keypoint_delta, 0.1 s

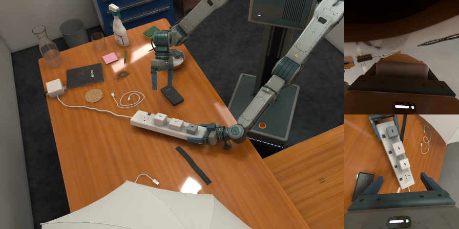R -138 1070 990, -7 81 -58, -54 -52 -66, 105. L -6 1241 830, -92 28 27, -35 -30 -89, 94. Camera 1282, -7 79 60, 100 9 0

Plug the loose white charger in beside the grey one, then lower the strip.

R501499500499501501499501501 L503504503506520511497486499
